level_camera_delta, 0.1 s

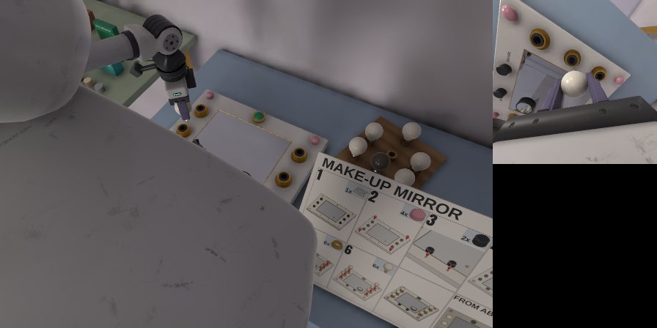R -201 661 618, 0 100 1, -20 -1 98, 43. Base. Camera 787, -5 83 55, 100 6 0

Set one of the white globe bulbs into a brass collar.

R492501501500494500496 B500500500
